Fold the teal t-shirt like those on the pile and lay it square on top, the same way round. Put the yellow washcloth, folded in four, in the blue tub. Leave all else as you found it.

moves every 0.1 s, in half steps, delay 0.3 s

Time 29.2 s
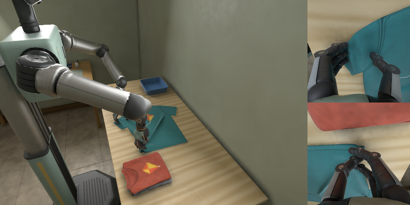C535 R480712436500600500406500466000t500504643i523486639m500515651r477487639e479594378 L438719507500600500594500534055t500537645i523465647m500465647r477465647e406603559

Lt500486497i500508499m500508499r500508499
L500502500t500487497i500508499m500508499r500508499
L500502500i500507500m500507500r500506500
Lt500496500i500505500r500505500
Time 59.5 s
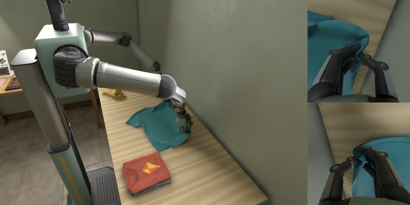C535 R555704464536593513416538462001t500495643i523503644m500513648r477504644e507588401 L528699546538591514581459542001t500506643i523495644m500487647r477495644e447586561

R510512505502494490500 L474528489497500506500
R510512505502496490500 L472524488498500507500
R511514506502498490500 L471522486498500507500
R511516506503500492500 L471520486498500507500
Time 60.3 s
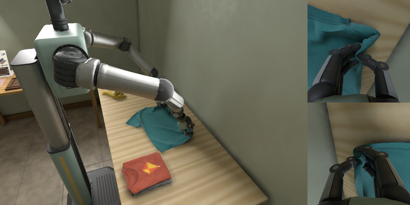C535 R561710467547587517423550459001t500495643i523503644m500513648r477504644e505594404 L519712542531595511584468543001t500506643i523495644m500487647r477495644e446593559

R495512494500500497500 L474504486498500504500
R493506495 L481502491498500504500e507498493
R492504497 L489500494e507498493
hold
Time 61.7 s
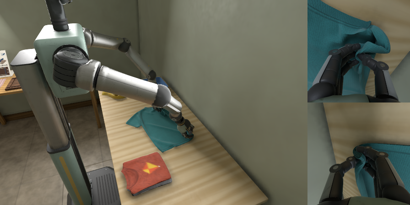C535 R560715467550585518425553459001t500495643i523503644m500513648r477504644e503599404 L510716538524597508586475544001t500506643i523495644m500487647r477495644e445594560

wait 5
R497498497498500504500
R497498497498500507500t500504498i500502501m500492497r500501501
R496496498498500507500t500495501i500507502m500497499r500507502
R496498498498500507500t500494502r500506502 L497498500
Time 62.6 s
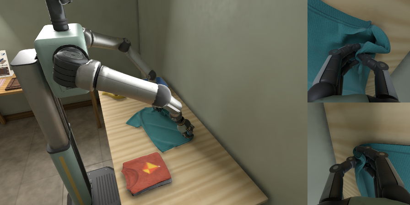C535 R560715467549585518425552459001t500495643i523503644m500513648r477504644e503599404 L510716538524597508586475544001t500506643i523495644m500487647r477495644e445594560

R496498498497500508500t500490502i500509502m500501499r500509502
R496496498497500508500t500493501i500503501m500499499r500503501
R496496501498500507500t500493500i500505500m500503499r500505500
R496498498498500507500t500498500i500502500m500501500r500501500
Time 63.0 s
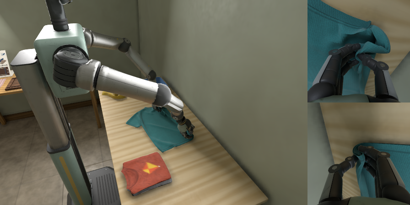C535 R560715466544588516422547458005t500489645i523510646m500512647r477510646e503598405 L510716538524597508586475544001t500506643i523495644m500487647r477495644e445594560

R496498498497500508500t500497500i500505500m500504500r500504500
R497496497495500507500i500502500r500502500
R496496498497500506500t500495500i500505500m500505500r500505500
R496498498498500507500t500493500i500507500m500507500r500508500
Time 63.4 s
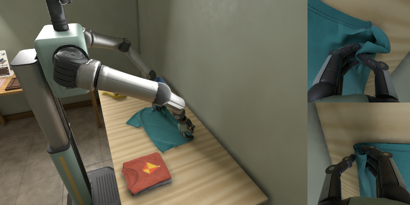C535 R559715466539591515419541458012t500484645i523514646m500514646r477514647e503598407 L510716538524597508586475544001t500506643i523495644m500487647r477495644e445594560

Rr500507500
hold
Rm500502500
hold
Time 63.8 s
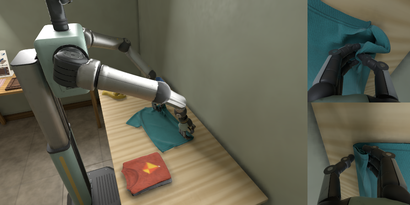C535 R559715466535593513418537457025t500478645i523521646m500520646r477521647e503598408 L510716538524597508586475544001t500506643i523495644m500487647r477495644e445594560

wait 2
R497498497497500506500t500499500i500501500m500501500
R494498497494500514500t500498500i500502500m500502500r500501500
R490498495492500521500
R485498492491500525500r500502500
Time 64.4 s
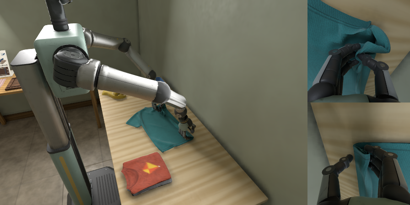C535 R559715466533593512417535457029t500476645i523522646m500522646r477523647e503598409 L510716538524597508586475544001t500506643i523495644m500487647r477495644e445594560

R479496489491500525500t500499500
R474498486491500522500
R465498480494500517500
R458498476495500513500
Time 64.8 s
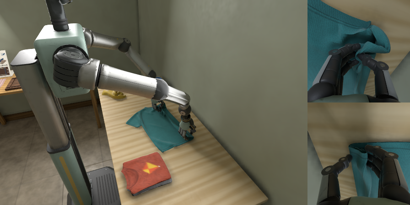C535 R556716465517598506413518455032t500474645i523524646m500524647r477524647e501599417 L510716538524597508586475544001t500506643i523495644m500487647r477495644e445594560

R457498474495500510500
R456498476497500508500
R456496476497500506500
R456496476497500506500
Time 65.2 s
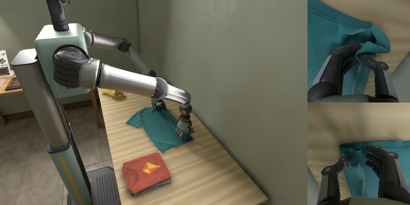C535 R548716460506600502411507454032t500474645i523524646m500524647r477525647e501598416 L510716538524597508586475544001t500506643i523495644m500487647r477495644e445594560

R457496477
R458496479498500504500i500501500m500501500
R461496479498500504500
R464492482498500504500t500499500r500501500
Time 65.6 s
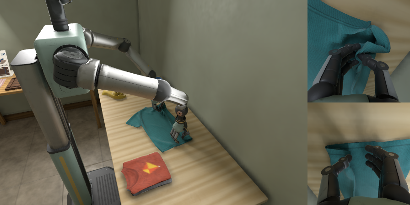C535 R539715456503600500411503454032t500474645i523524646m500524647r477525647e504596407 L510716538524597508586475544001t500506643i523495644m500487647r477495644e445594560

R467482485500500503500i500501500m500501500
R469472487t500498500i500501500m500501500
R474466486r500501500
R476466489i500501500m500501500
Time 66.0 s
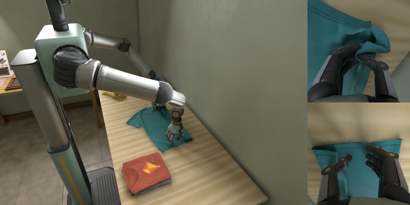C535 R531714452500600499411500454034t500474645i523525646m500525647r477525647e505594400 L510716538524597508586475544001t500506643i523495644m500487647r477495644e445594560

R482470492
R487478495
R493488495
hold
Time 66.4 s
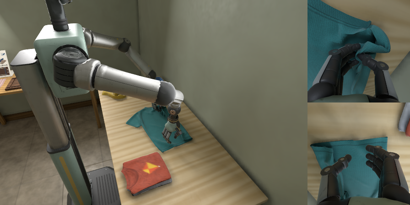C535 R527707450500600500411500454036t500472645i523526646m500526647r477526647e507590394 L510716538524597508586475544001t500506643i523495644m500487647r477495644e445594560

hold
hold
R497498500
hold
hold
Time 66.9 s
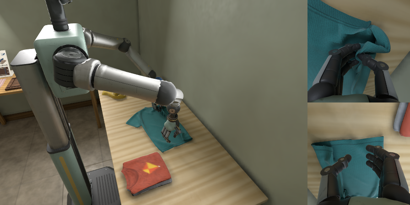C535 R526706449500600500411500454036t500472645i523526646m500526647r477526647e507589393 L510716538524597508586475544001t500506643i523495644m500487647r477495644e445594560

R497500500
hold
R497498500
hold
Lt500493497
L496498498500500503500t500496498i500499500m500507498r500499500
L494498497498500504500t500503500i500496501m500504499r500496501
L494498497498500504500t500508502i500492502m500500499r500492502
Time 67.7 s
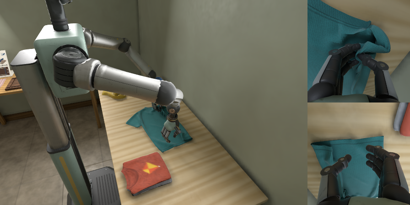C535 R526706449500600500411500454036t500472645i523526646m500526647r477526647e507589393 L510716538524597508586475544001t500506643i523495644m500487647r477495644e445594560

L494500500498498507500i500494502m500501500r500494502
L496500498498498507500t500510502i500493501m500497500r500493501
L494500497498500507500t500505501i500497500m500498500r500497500
L494500497497502506500t500506500i500494500m500495500r500495500
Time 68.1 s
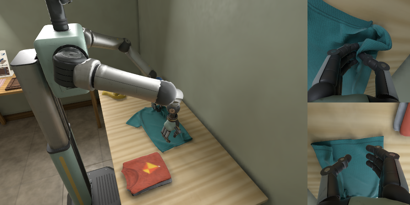C535 R526706449500600500411500454036t500472645i523526646m500526647r477526647e507589393 L510716538520598507587479545006t500511644i523490646m500488646r477489646e446594559

L494500497497500506500t500502500i500498500m500498500r500498500
L493500498498500507500t500504500i500495500m500495500r500495500
L494498497498500507500t500502500i500498500m500498500r500498500
L496498498497500506500t500505500i500495500m500495500r500495500
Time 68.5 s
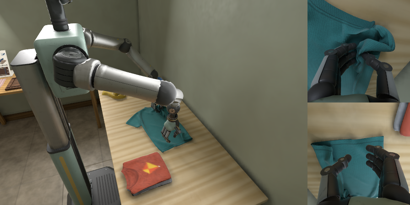C535 R526706449500600500411500454036t500472645i523526646m500526647r477526647e507589393 L509716537516599505588484545016t500518645i523484646m500484646r477484646e447594558

L494500497498500504500t500502500i500498500m500498500r500498500
L493500498500500506500t500505500i500495500m500495500r500495500
L494500497498500507500t500502500i500498500m500498500r500498500
L494500497498500507500t500505500i500495500m500495500r500495500
